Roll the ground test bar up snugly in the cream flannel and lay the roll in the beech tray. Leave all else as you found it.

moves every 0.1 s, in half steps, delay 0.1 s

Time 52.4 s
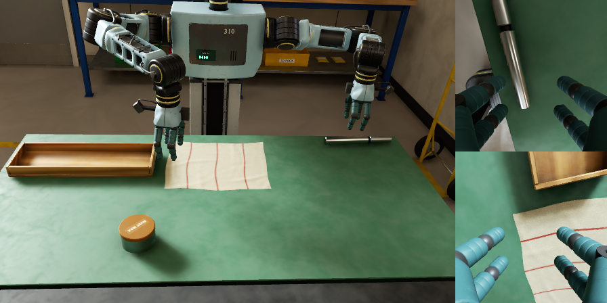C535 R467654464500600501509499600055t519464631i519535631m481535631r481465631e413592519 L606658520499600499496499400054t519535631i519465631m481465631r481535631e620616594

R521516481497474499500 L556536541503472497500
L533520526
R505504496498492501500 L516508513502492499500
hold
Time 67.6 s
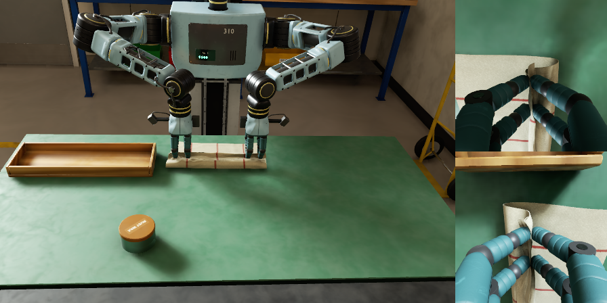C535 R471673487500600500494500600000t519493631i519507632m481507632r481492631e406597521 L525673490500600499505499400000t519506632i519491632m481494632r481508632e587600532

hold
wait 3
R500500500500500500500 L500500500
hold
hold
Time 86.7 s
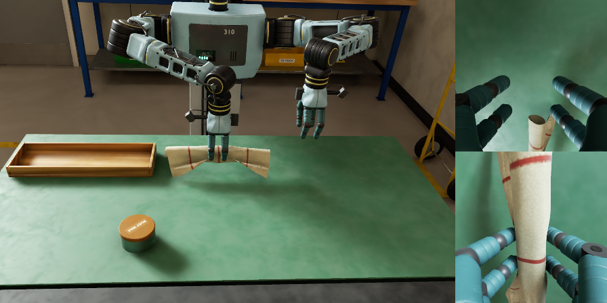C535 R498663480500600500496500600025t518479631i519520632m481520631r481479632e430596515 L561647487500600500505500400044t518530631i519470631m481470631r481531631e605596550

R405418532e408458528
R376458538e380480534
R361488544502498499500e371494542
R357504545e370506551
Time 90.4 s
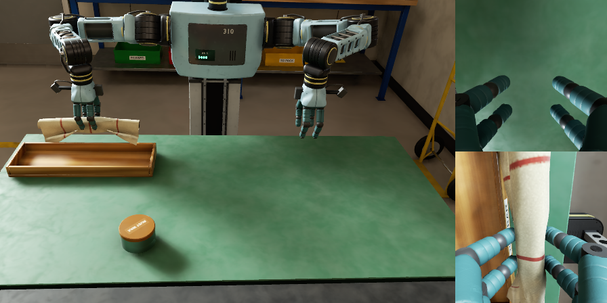C535 R398662505500600500493500600025t518479631i519520632m481520631r481479632e365612574 L560647487500600500505500400044t518530631i519470631m481470631r481531631e605596549

R504514432
R507504429
R508500431e522468434
R508504435
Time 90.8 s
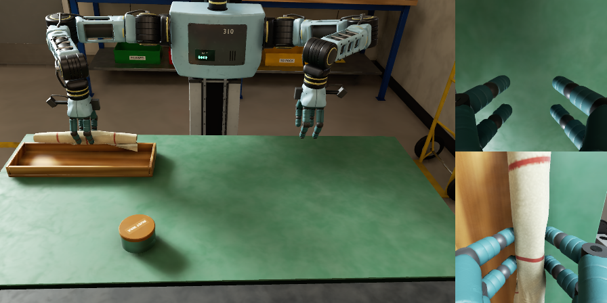C535 R398667494500600500493500600025t518479631i519520632m481520631r481479632e367609564 L560647487500600500505500400044t518530631i519470631m481470631r481531631e605596549

R505512445
R504522454
R504524464
R505524473
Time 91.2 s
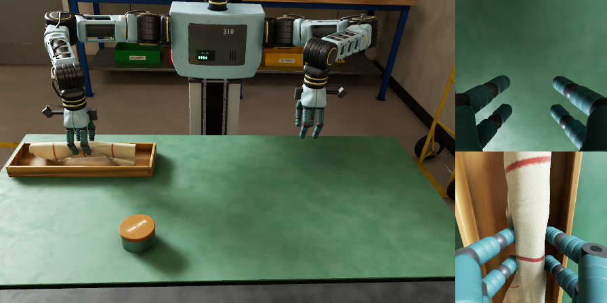C535 R399670484500600500493500600025t518479631i519520632m481520631r481479632e371605555 L560647487500600500505500400044t518530631i519470631m481470631r481531631e605596550

R505518479
R505516485
R503508490
hold
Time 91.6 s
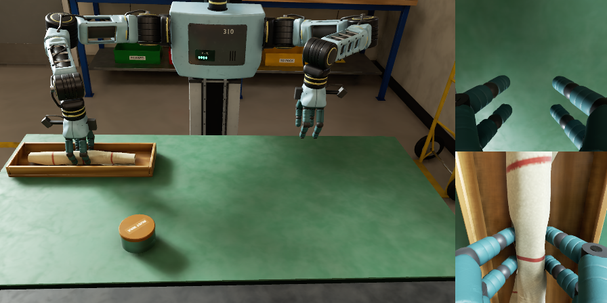C535 R399675479500600500493500600025t518479631i519520632m481520631r481479632e373605550 L560647487500600500505500400044t518530631i519470631m481470631r481531631e605596550

hold
hold
hold
R501500502t500516494i500474488m500474489r500527488
Rt500509497i500486494m500486494r500515494
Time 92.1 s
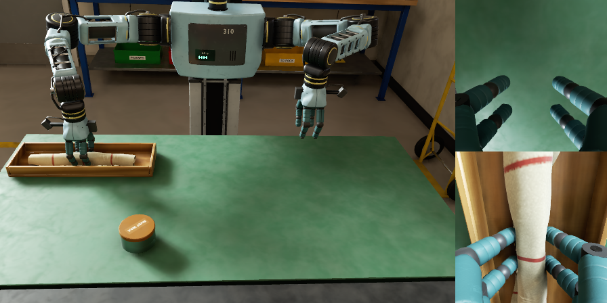C535 R400675478500600500493500600025t518479631i519520632m481520631r481479632e373605549 L560647487500600500505500400044t518530631i519470631m481470631r481531631e605596549

Rt500500499i500500498m500499498r500502498
Rt500497500i500504499m500504499r500497499
Rt501496501i500504500m500504500r500496500
Ri500504500m500504501r500495501
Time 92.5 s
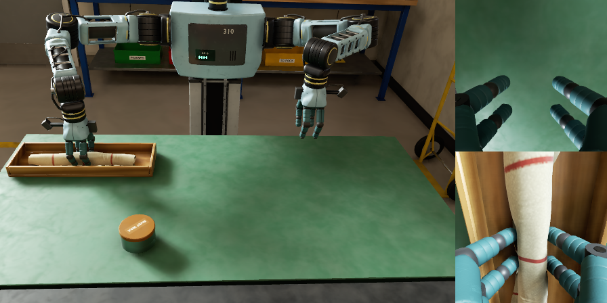C535 R400676479500600500493500600029t518477631i519522631m481522631r481478631e373605549 L561647487500600500505500400044t518530631i519470631m481470631r481531631e605596549

Rt500499500i500502500m500502500r500498500
hold
R501496502504500500500
R501492502511500500500
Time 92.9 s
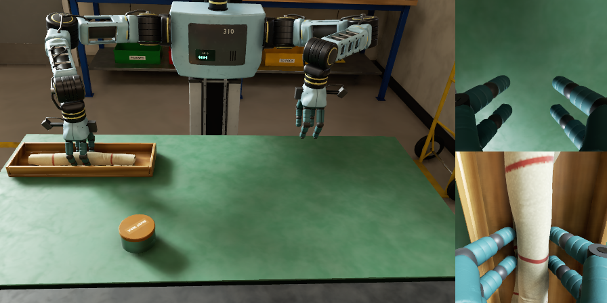C535 R400676478500600500493500600033t518476631i519525631m481525631r481475631e373605549 L561647487500600500505500400044t518530631i519470631m481470631r481531631e605596549

R501484504520500503500
R500478506531500503500
R501476508536500504500
R501478508533500503500
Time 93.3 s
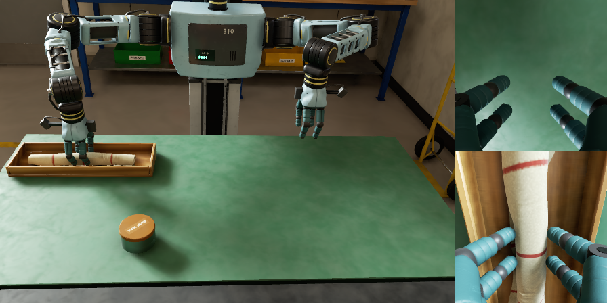C535 R399673479499599512493488599033t518476631i519525631m481525631r481476631e376604545 L561647487500600500505500400044t518530631i519470631m481470631r481531631e605596549

R501480515524500502500
R501482525
R498486535506500500500
R498488539
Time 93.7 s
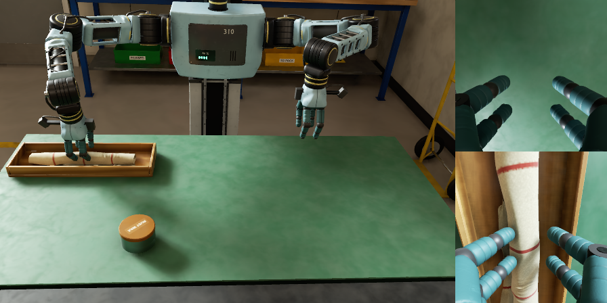C535 R400670482498597525493475597034t518475631i519525631m481525631r481475631e379603540 L561647487500600500505500400044t518530631i519470631m481470631r481531631e605596550

R497492542
R497496542e482500526
R497502542i500498500m500499500e483498528
R498506541t500504499i500493498m500494499r500506499
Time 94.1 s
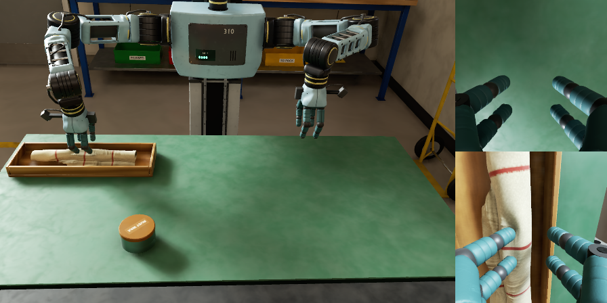C535 R399669488498597525493475597033t518476631i519525631m481525631r481476630e376603545 L561647487500600500505500400044t518530631i519470631m481470631r481531631e605596550

R497508533t500506499i500488497m500489498r500510498
R498508524
Ri500495499m500495499r500505499
Rt500500501r500501501
